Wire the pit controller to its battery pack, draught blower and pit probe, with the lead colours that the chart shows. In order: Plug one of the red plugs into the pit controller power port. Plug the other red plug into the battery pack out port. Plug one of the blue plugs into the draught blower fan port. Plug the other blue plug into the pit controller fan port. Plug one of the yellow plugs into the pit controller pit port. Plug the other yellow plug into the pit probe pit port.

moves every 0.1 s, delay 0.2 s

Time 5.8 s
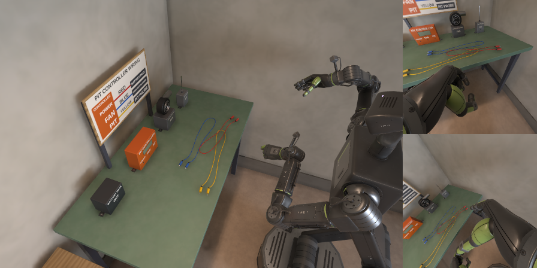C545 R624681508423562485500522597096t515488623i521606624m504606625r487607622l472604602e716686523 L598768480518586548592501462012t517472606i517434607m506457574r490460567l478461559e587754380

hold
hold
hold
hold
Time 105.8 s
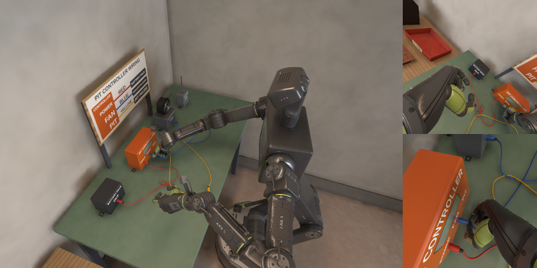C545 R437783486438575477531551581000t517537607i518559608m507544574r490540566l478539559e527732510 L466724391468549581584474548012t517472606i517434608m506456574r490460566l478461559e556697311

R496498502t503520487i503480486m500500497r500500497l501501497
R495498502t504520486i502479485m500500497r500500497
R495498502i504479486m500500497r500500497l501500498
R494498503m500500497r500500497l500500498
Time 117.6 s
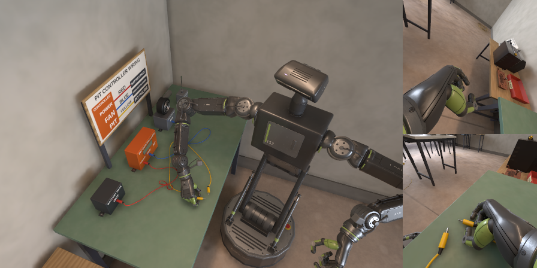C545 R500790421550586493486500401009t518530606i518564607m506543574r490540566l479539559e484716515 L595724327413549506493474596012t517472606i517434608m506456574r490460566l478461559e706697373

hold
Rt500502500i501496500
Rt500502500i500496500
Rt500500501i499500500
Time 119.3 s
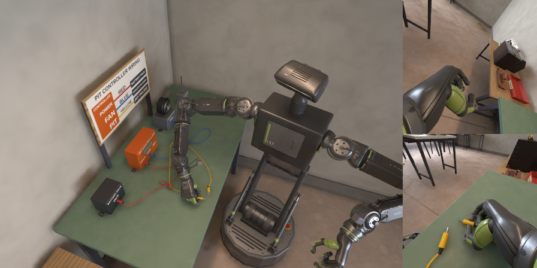C545 R500790421550586493486500401001t518534606i519557607m506544565r491540558l479539553e484716515 L595724327413549506493474596012t517472606i517434608m506456574r490460566l478461559e706697373

R501497501
R500494501
R500489500t500502499i501497499m500500501r500501499l500501500
R500485500t500501499i501498499m500500503r500501501l500500501
R500483501i500498499m500500504r500500502l500500502
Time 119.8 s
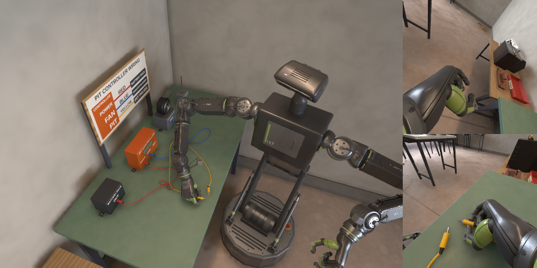C545 R500789421550586493486500401002t518534606i518557608m506545562r490542557l479541551e484715515 L595724327413549506493474596012t517472606i517434608m506456574r490460566l478461559e706697373

R501482501r500499503l500499503
R500482501m500499502
R500487501
hold
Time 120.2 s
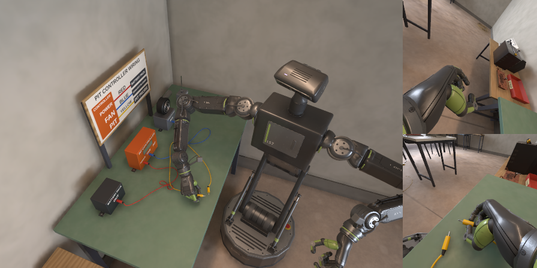C545 R500782421550586493486500401002t518534606i518558608m506544566r490542559l478541553e484712517 L595724327413549506493474596012t517472606i517434608m506456574r490460566l478461559e706697373

R501498500
hold
hold
hold
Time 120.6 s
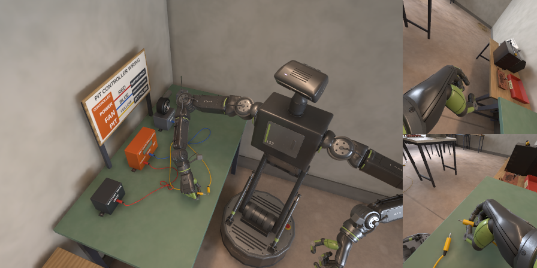C545 R500779421550586493486500401002t518534606i518558608m506543567r490541560l478540554e484711518 L595724327413549506493474596012t517472606i517434608m506456574r490460566l478461559e706697373

B500500497
B501501490
R500499501 B501503479
B502504467
B502505456
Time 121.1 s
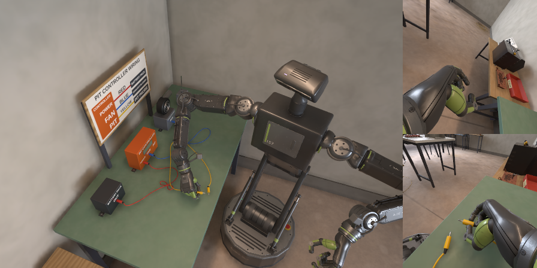C545 R499779423550586492484500401002t518534606i518558608m506543567r490541560l478540554e485711519 L592724327413549508495474597012t517472606i517434608m506456574r490460566l478461559e705697372

B503506447
B503507440
B504507433
B504508428
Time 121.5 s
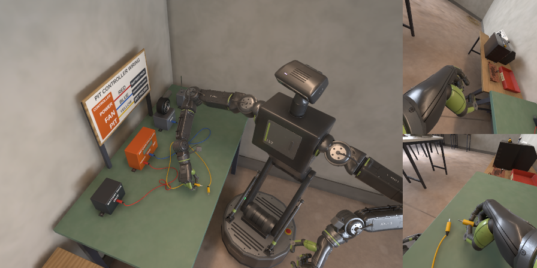C545 R496779437548586485470500405002t518534606i518558608m506543567r490541560l478540554e494711532 L574724328415549520509474596012t517472606i517434608m506456574r490460566l478461559e694697358

B505508425
B505508424
B505508423
B504508425
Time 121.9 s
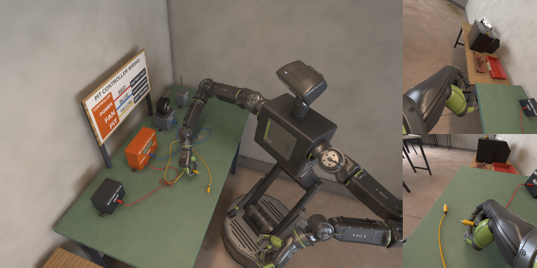C545 R494779458544586475450500414002t518534606i518558608m506543567r490541560l478540554e513711552 L546724335422549539530474592012t517472606i517434608m506456574r490460566l478461559e670697338

B504508428
B504508434
B503507441
B503505449
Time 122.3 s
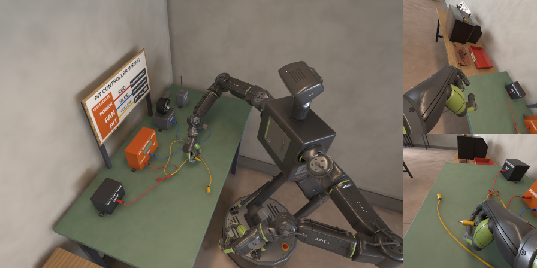C545 R497779480537586466432500427002t517534606i518558608m506543567r490541560l478540554e537711567 L520724348433549556550474583012t517472606i517434608m506456574r490460566l478461559e641697323

B502504458
B502504468
B501503479
B500501491
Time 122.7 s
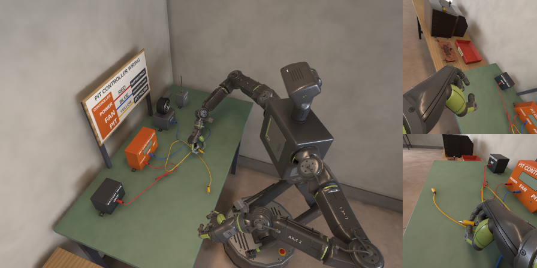C545 R502779494531586461422500438002t517534606i518558608m506543567r490541560l478540554e556711574 L505724360442549565561474575012t517472606i517434608m506456574r490460566l478461559e619697317

hold
hold
hold
hold
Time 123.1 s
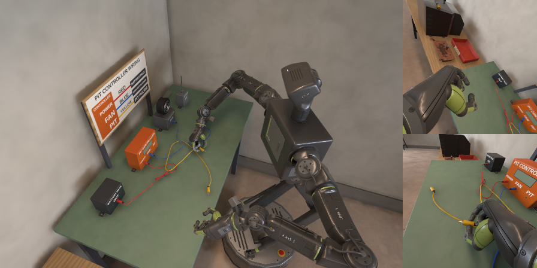C545 R503779496530586460420500440002t517534606i518558608m506543567r490541560l478540554e560711576 L503724362443549566563474573012t517472606i517434608m506456574r490460566l478461559e614697316

hold
R498497500499504499500t501503499i501496498m500500501r500500501l501500501
R495494500499509498500t500505498i501493497m500501500r500501500l501500500
R493492501498513497500t501507497i502492496m500501498r500501498l500501498
R492491501498515497500
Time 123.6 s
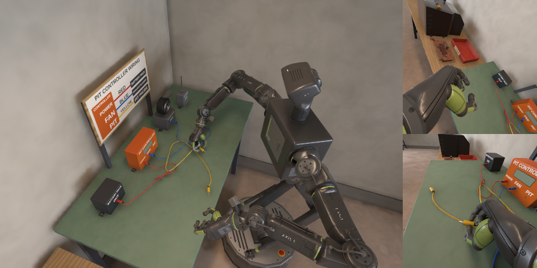C545 R502779496530586459419500442002t517534606i518558608m506543567r490541560l478540554e560711576 L503724362443549566563474573012t517472606i517434608m506456574r490460566l478461559e614697316

R491490501498516496500t501508496i501492496m500500497r500501497l500501498
R490490500497517496500m500501497l500501498
R490491500497518496500
R490492500497519496500
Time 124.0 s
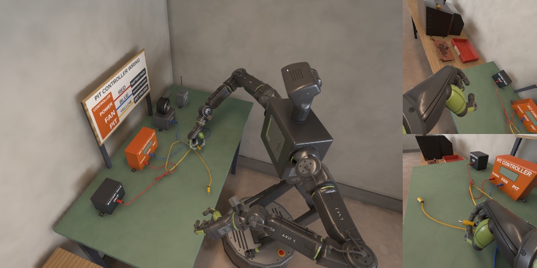C545 R498775496524583450408503461001t517534606i519557608m506544565r490542558l478541552e562709577 L503724362443549566563474573012t517472606i517434608m506456574r490460566l478461559e614697316

R490494501498519496500
R491495500497518496500
R492497500497518495500
R492498500497518495500
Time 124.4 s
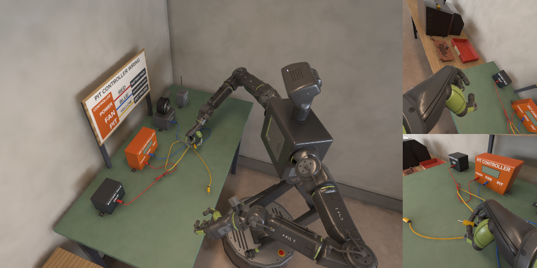C545 R493772496514580442401508487002t517534606i518557608m506545563r490543557l478542551e562707577 L503724362443549566563474573012t517472606i517434608m506456574r490460566l478461559e614697316

R492500500497519496500
R492500500498519496500
R492500500498518496500
R492500500497518496500
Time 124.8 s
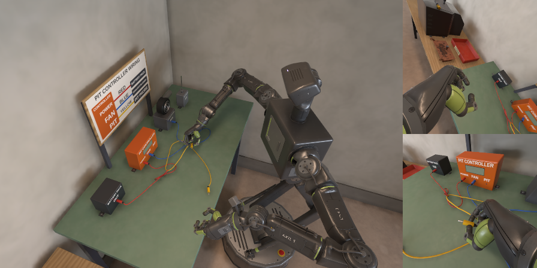C545 R489772495503576436402515513002t517534606i518557608m506545563r490543557l478542551e562709576 L503724362443549566563474573012t517472606i517434608m506456574r490460566l478461559e614697316

R492501500497518496500
R493501500497518496500
R493500500497518496500
R493500499497518496500e489507493
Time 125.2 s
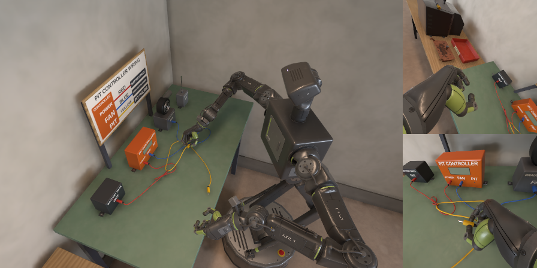C545 R484772495489574434410522539002t517534606i518557608m506545563r490543557l478542551e560713575 L503724362443549566563474573012t517472606i517434608m506456574r490460566l478461559e614697316

R492500499498518496500e487509491
R492500499498518496500
R493501499497518495500
R493500499497518495500
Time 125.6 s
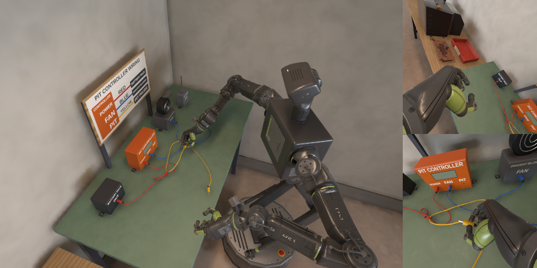C545 R480772495475572436426529560002t517534606i519557608m506545563r490543557l478542551e555718571 L503724362443549566563474573012t517472606i517434608m506456574r490460566l478461559e614697316

R492500499498518496500
R492500499498518496500
R492500499497517496500i501493497r500500499
R492500499497517496500
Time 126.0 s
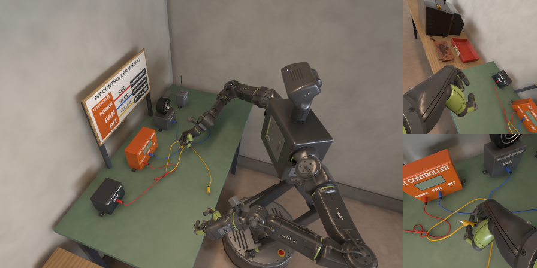C545 R476773495463572441447536577002t517534606i519557608m506545563r490543557l478542551e550723566 L503724362443549566563474573012t517472606i517434608m506456574r490460566l478461559e614697316

R492500499498518496500e485508484
R492500499498518496500e484507482
R492500498497518496500e486508482
R493500498497518496500e486508481
